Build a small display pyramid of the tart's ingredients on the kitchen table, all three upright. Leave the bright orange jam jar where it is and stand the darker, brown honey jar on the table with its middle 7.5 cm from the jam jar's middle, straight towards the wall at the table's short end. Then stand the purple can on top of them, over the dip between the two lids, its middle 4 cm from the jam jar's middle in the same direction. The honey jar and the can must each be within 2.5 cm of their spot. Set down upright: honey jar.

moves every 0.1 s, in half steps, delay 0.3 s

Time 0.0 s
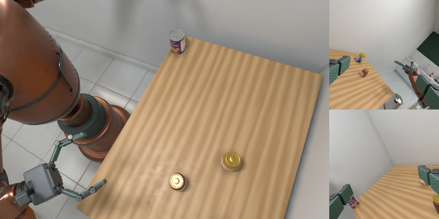C565 R430633274588507547544522413138e301677259 L473601428512507401408462486138e384633491

hold
R500502500 L500504500
R500512500e500510500 L500512500e502516499
R500524500e501522502 L501526502e504532501
R501538502e499534502 L502540501e505550503
R502548501e500544506 L502552501e505560505
R501560502e499552513 L500560500e505568505
R500566500500500500500e501558518 L501566502e504572505
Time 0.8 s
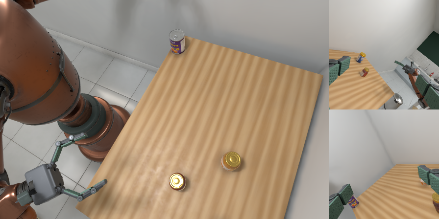C565 R430636274588507547544522413138e301680259 L474604428512507401408462486138e385638492

R500560500e500554515 L501560502e504568507
R500554500e503548510 L501554502e505564509
R500550500e502546506 L500550500e507562509
R500550500e502548508 L499550498e507562509
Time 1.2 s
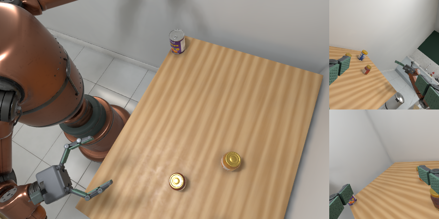C565 R431647274588507547544522413138e301690262 L474615428512507401408462486138e386651493

R500550500e503548510 L500552500e507562509
R501550502e503548512 L500550500499500502500e505562511
R500552500e501546512 L500550500e505562511
R500550500e501546512 L500550500e507562510
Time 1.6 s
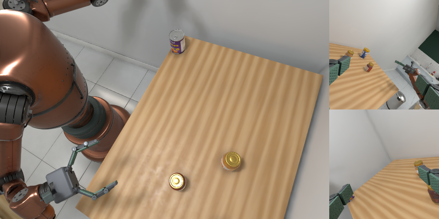C565 R431655274588507547544522413138e301696263 L474624428512507401408462486138e386659494

R500550500e503546512 L500550500e507560510
R498546501e503546512 L498546501e508558512
R498546501e503546512 L498546501e508558512
R498548501e503546512 L498548501e508558512
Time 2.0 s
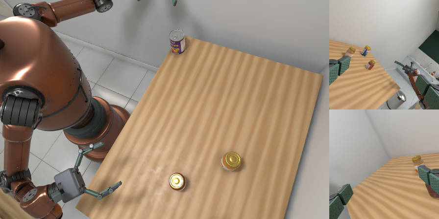C565 R431666274588507547544522413138e301707266 L474634428512507401409461486138e388673496

R500550500e504546513 L498550501e506560515
R500548500e504546513 L498546501499500498500e506558515
R498540499e503542512 L498538499e509552516
R498530499e504536507 L496526499e511542516
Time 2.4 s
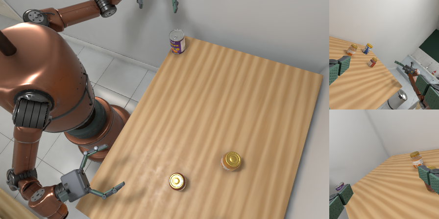C565 R431675274588508547544522413138e302715268 L474643428512507401409461486138e389684499

Le508524512
R498506501 L496502499
hold
hold
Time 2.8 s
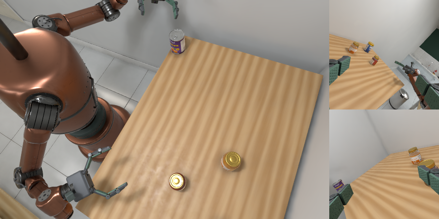C565 R430681274588507547544522413138e302721270 L474649428512507401409462486138e390691501

R500502500
hold
hold
R513500503498498501500
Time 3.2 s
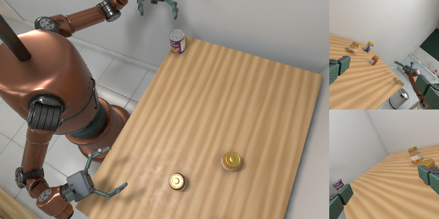C565 R430682274588507547544522413138e302722270 L473649428512507401409462486138e390692502

R535502507495494504495
R561502510490488509500
R578504505487482512488 L500500500502500499500
R590504496481478516500
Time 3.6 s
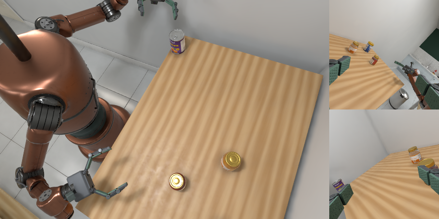C565 R431682274588508547545522413138e304721267 L473650428512507401409462486138e390692502

R597506483480476516491
R596506473476474517500
R593508462476472517488
R585508455474472518500
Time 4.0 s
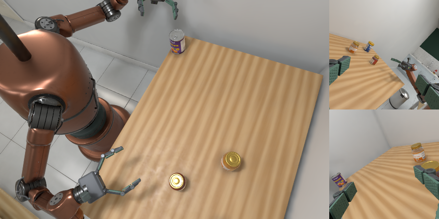C565 R446682275581519556553518417125e321712248 L473650428512508401408462486138e390692502

R578510451473472516492
R570510452473472514500
R561512452472472512497
R553514452472472512500
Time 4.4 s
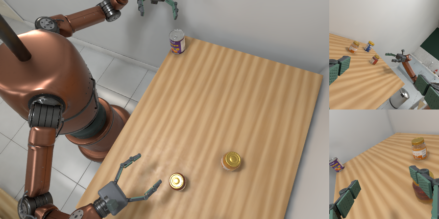C565 R462684268566536566566513426110e344697233 L473650428512508401408462486138e390692502

R546516456472472510500
R537518463472472510500
R531520471471472508500
R523518479475474507500
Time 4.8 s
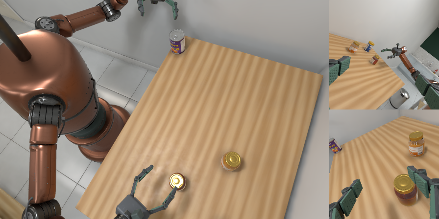C565 R473686259550552570579507439104e363683229 L473650428512508401408462486138e390692502

R515516486476476505500
R509514493480480503500
R506514498484484502500
R502510499488490503500
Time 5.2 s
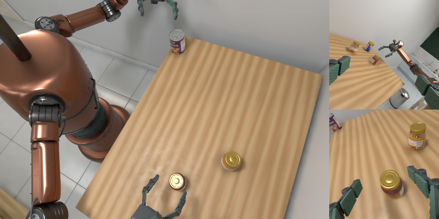C565 R479690254534565568588502453104e376672229 L473650428512508401408462486138e390692502

R500506500
hold
hold
hold
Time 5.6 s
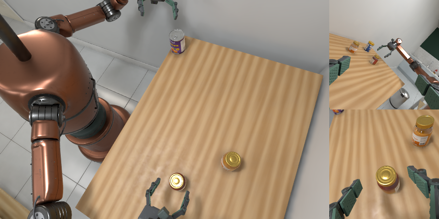C565 R480692253527572565592500462104e380667230 L473650428512508401408462486138e390692502

R504520505
R506542513
R509562518
R510568522499500498495
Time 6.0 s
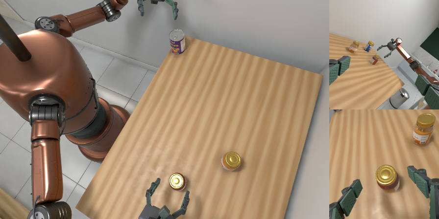C565 R480692253527572564592500462104e380667230 L473650428512508401408462486138e390692502

R510566522
R508560523500500500490
R507550519
R507538517500500500460
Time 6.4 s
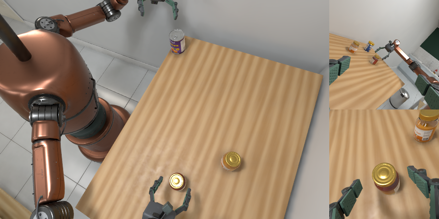C565 R481701256527572564592500462104e380671230 L473650428512508401408462486138e390692502

R503524512499500498460
R502512506499500498460
R501504502500500500460
R500500500500500500460
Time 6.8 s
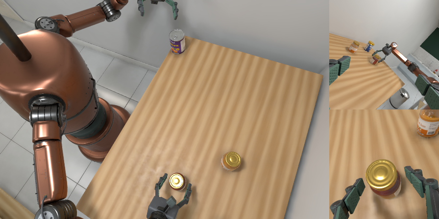C565 R483711260526572564592500462091e380676230 L473650428512508401408462486138e390692502

R500498500500502500490
R500500500500502500490
R500498500500500500490
hold
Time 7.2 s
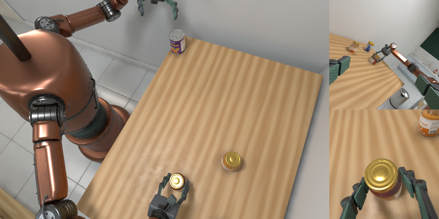C565 R483713260527572564593500462069e380677230 L473650428512508401408462486138e390692502

hold
hold
hold
hold
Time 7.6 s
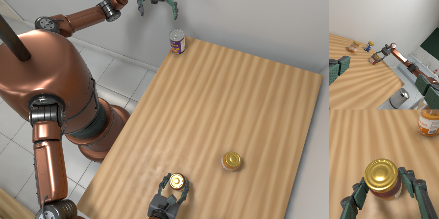C565 R483713260527572564592499462069e380677230 L473650428512508401408462486138e390692502

hold
hold
hold
R498476507
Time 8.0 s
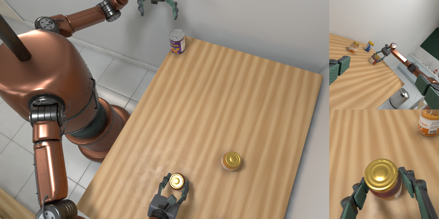C565 R483713260527572564592500462069e380677230 L473650428512508401408462486138e390692502

R497454518500502500500
R501434541
R508430564500502500500
R528440586
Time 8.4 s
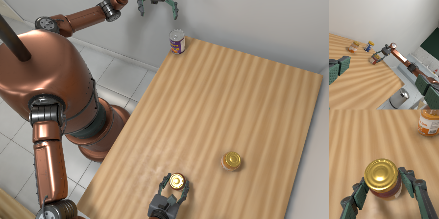C565 R483712261527572564592500462069e380676230 L474650428512508401409462486138e390692502

R546452599502502499500
R567464606502504499500
R577476603
R578484586
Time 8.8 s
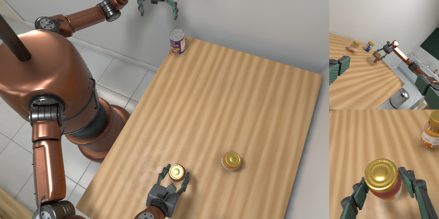C565 R486701273527572564592500461069e384670231 L473650428512508401408462486138e390692502

R574490571e568458529 Le498500501
R572492557501504498500e564472530 Le498500501
R574494548e570500534
R576496543499504498500e576538541
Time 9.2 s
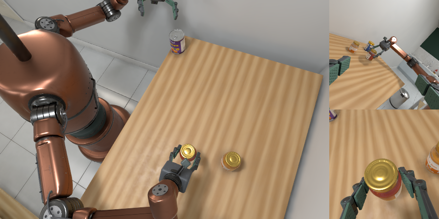C565 R499697290528572563591501460069e397663236 L474650428512508401409462486138e390692502

R582500541499504498500e585558551
R597506541e596558567
R613508541501504498500
R622510528
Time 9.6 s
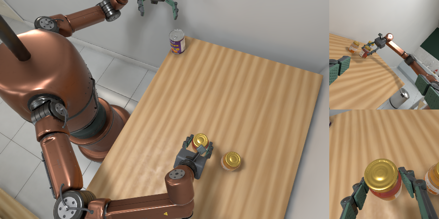C565 R513697299529572563591500458069e411666243 L473650428512508401408462486138e390692502

R624516511499504498500
R610522492499504498500
R592526479499506498500
R564530470
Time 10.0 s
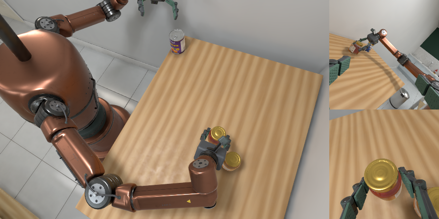C565 R533699305530572563590501457069e431673260 L474650428512508401409462486138e390692502

R541530470
R521520480
R507508490
hold
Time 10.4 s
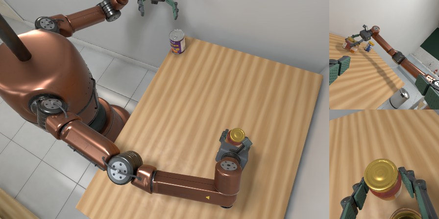C565 R548705302531571563589501455069e443670276 L474650428512508401409462486138e390692502

hold
hold
hold
hold
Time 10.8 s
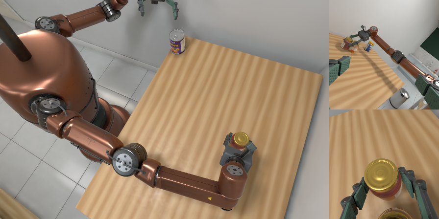C565 R550707300532572562589500454069e445670278 L474650428512508401408462486138e390692502

hold
R496494499
hold
hold
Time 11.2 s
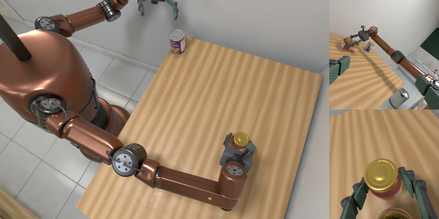C565 R550707300532572562589500454069e445670278 L474650428512508401408462486138e390692502

hold
hold
R496504495
R495514491
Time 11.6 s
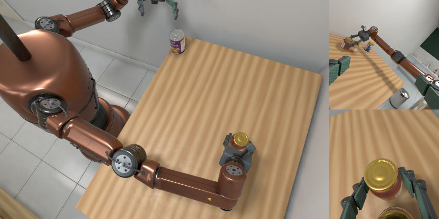C565 R550707300532572562589500454069e444670277 L474650428512508401408462486138e390692502

R495520489
R495520491
R496516493498500501500
R497512497
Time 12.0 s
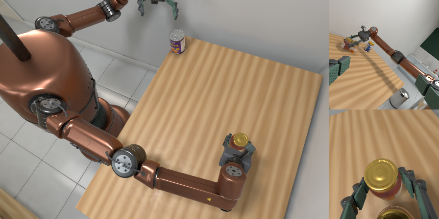C565 R550709299532572562589500454069e444671277 L474650428512508401408462486138e390692502

hold
hold
hold
R498498501499500498519
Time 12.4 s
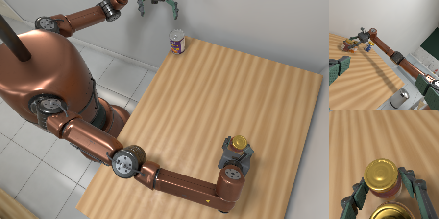C565 R549713298532572561589500454069e444672277 L474650428512508401408462486138e390692502

hold
hold
hold
R499502498
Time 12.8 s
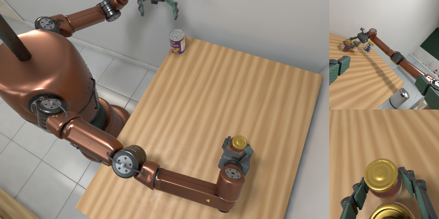C565 R549713298532572561589499454071e443673276 L474650428512508401408462486138e390692502

hold
hold
hold
hold
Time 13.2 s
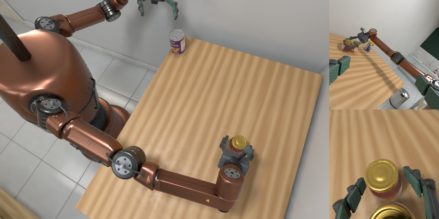C565 R549713298532572561589499454088e443673276 L473650428512508401408462486138e390692502

hold
hold
R500500500
hold
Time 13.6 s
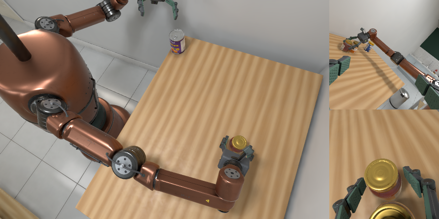C565 R549713298532572561589499454088e443673276 L473650428512508401408462486138e390692502

hold
hold
R500474500 L484494502
R500448500502500499500 L468490505501496498500
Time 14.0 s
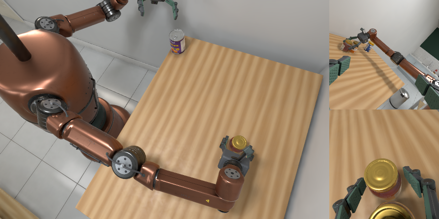C565 R549713298532572561589499454088e443673276 L473650428512508401408462486138e390692502

R499418502504502499500 L451486510505494496500
R494404508504502499500 L439484513507492496500
R486396525507504496500 L430482511509492495500
R477396544509506495503 L427482512511492495500
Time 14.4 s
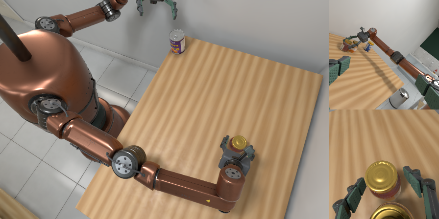C565 R550710298532572562589499454088e444671277 L471649428513508401408462485138e388692504

R462412571511506495500 L423480513511492495500
R453430592511504495506 L421478514511492495500e427462560
R445456607511502495500 L423480513512494497500e414440570
R440466612511502495504 L425480513512494497500e413432566
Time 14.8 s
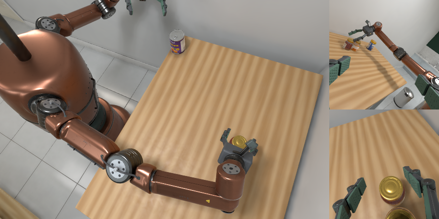C565 R547690303536568563587499451090e438666268 L458646431519514403409467477138e376692514

R438478613509502495500 L430484511510494497500e424450548
R441486616508502498505 L439486511508494498500e435458535
R443490616508502498500e486514487 L451488510508496498500e447466525
R441494616508502498504 L460490507506498498500e461474517
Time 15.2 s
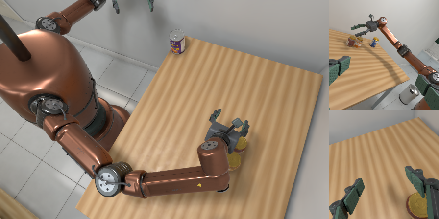C565 R539682319539564566586499449098e432668260 L446642433524519405409470471138e364684523

R441496614 L476492503
R441498616506500498503
R444500618506500498500 L498500501500500500500
R441502616506500498503
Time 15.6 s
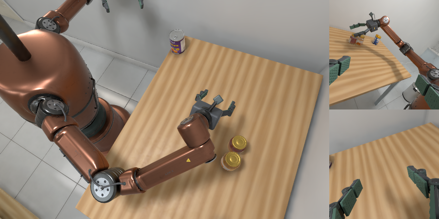C565 R527680342542560567585500447106e428670257 L436640434528524407410473466138e352677529

R441502614
R441504614503500497500
R443506616
R443506616504500499504
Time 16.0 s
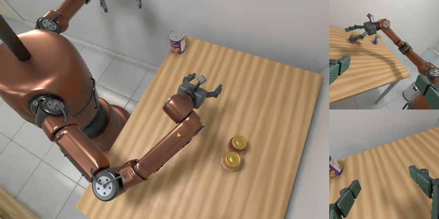C565 R517680364544558569584500446112e431670260 L435640435528524407410473466138e352677529

R442506614504500499500
R442508614504500499503
R443510616
R443512616502502499500
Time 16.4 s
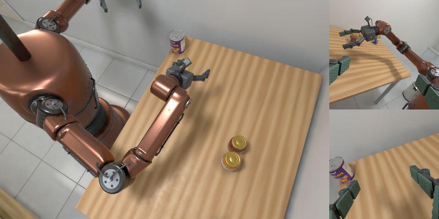C565 R506681384545556569584500446116e438671267 L435640435528524407410473466138e352677529

R443512616502502499500
R444514613
R446516613503500497500
R450518610
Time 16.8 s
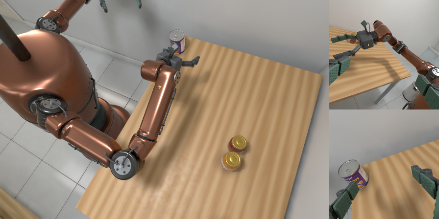C565 R498683403545555570584500445118e444672277 L435640434528524407410473466138e352677529

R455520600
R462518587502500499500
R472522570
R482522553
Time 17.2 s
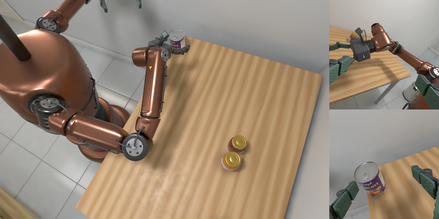C565 R488686423547554570583500445118e451675293 L435640435528524407410473466138e352677529

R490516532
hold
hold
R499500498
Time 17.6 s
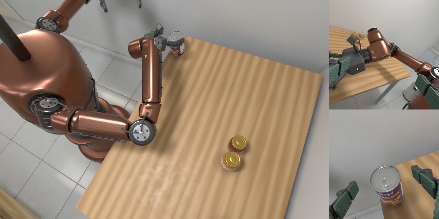C565 R482691438547553571583500445118e454679308 L435640435528524407410473466138e352677529

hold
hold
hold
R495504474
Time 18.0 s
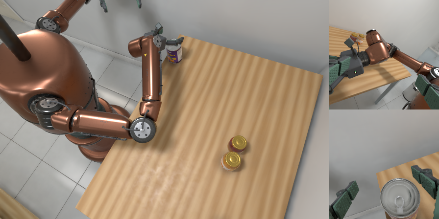C565 R482691439547553571583500445118e454679308 L435640435528524407410474466138e352677529

R490514451
R489536437
R495558443500500500495 L499498498
R502572468e482532459
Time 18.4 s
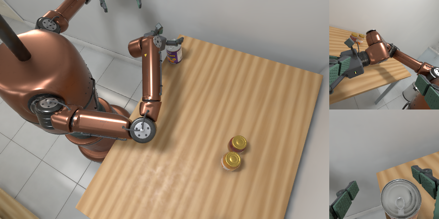C565 R482692437547553571583500445118e453680305 L435640435528524407410473466138e352677529

R510574493500500500492e487532483
R513562509
R512550513500500500460
R507530509500500500460
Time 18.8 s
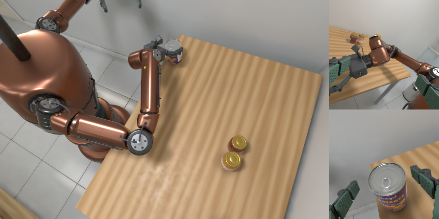C565 R481702429547553571583500445112e450685296 L435640435528524407410474466138e352677529

R502514506500500500460
R501504502500500500460
R500500500500500500460
R500500500500500500460
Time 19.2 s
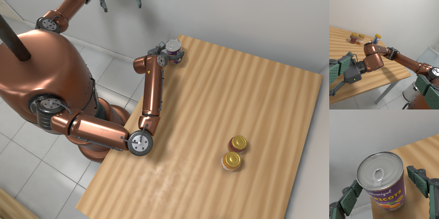C565 R483710430547553571583500445099e449689297 L435640435528524407410474466138e352677529

R500500500500500500490
R500500500500500500490
R500500500500500500490
hold
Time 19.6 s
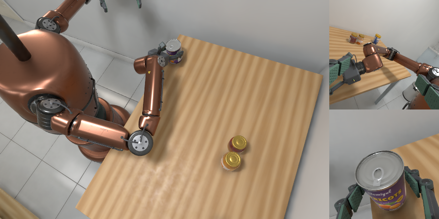C565 R483710431547553571583500445084e449689297 L435640435528524407410474466138e352677529

hold
R501478498498506499500
R503456495498512499500
R508430483498522499500
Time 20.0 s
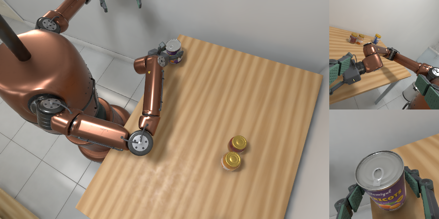C565 R483710431547553571583500445083e449689297 L435640435528524407410473466138e352677529

R512418468499528498500
R523418440497532497500
R535424418497534497500e506448478
R545432400497536497500e499448461
